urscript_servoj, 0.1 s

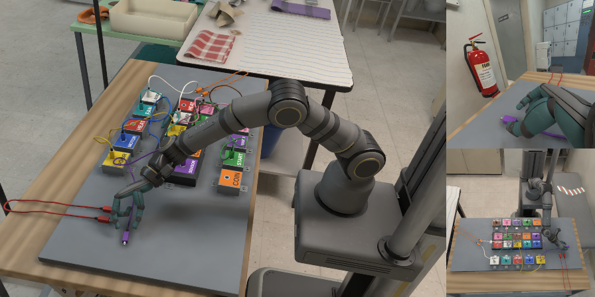R joints -15 49 -11 85 -83 -47 124, 598 228 49, -16 78 -61, 98 18 -2, 16, tips 13 19 104, 13 59 106, 5 36 62. Torso joints 524. Base. Camera 348 775 780, 6 -77 -63, -99 -15 9
servoj([-0.2602, 0.8540, -0.1970, 1.4775, -1.4490, -0.8233, 2.1720])
rq_move(204)
set_thumb([0.013, 0.019, 0.104])
set_index([0.013, 0.059, 0.106])
set_middle([0.005, 0.036, 0.062])
set_torso([0.524])
set_base([0.000, 0.000, 0.0000])

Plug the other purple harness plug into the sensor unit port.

servoj([-0.2638, 0.8909, -0.1691, 1.4821, -1.3820, -0.8023, 2.0845])
rq_move(225)
set_thumb([0.013, 0.022, 0.104])
set_index([0.013, 0.053, 0.106])
set_base([0.000, 0.000, 0.0001])
